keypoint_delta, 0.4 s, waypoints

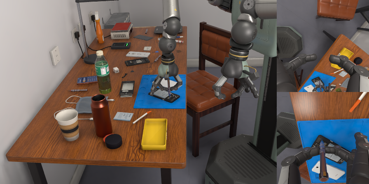R 88 702 1227, 0 100 1, -100 0 10, 5, tips 0 -13 129, 23 81 144, 0 10 131, -23 81 144. L 266 553 884, -17 98 -8, -91 -18 -37, 26, tips 0 23 129, 23 -102 129, 0 -21 131, -23 -102 129. Base. Camera 770, -4 49 87, 100 8 0

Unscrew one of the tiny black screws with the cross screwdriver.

R501500503488500483516500513t500520486i500501500m500467464r500500500 L500500499496500500504501503t500501500i500500500m500500500r500500500 B500500500
